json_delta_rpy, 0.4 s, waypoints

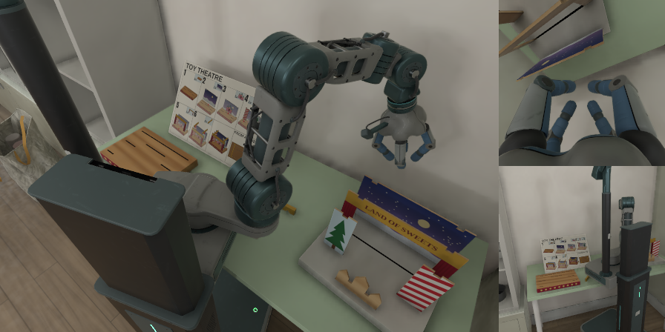R 318 -481 282, 8 -34 -94, 99 -6 11, 37, tips 0 -28 157, 28 0 157, 0 28 157, -28 0 157. Base. Camera -351 -286 809, 67 23 -71, 33 -94 0

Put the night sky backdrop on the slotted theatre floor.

{"arm": {"position": {"x": -71.0, "y": -46.3, "z": -18.3}, "rotation": {"roll": 10.9, "pitch": 13.4, "yaw": 23.5}, "grip": 0.24, "thumb": {"thumb_x": 0.0, "thumb_y": -0.2, "thumb_z": 0.1}, "index": {"index_x": 0.3, "index_y": 0.0, "index_z": 0.1}, "middle": {"middle_x": 0.0, "middle_y": -0.1, "middle_z": -0.2}, "ring": {"ring_x": -0.3, "ring_y": 0.0, "ring_z": 0.1}}, "base": {"forward": 0.2, "left": 0.0, "turn_left": 0.0}}
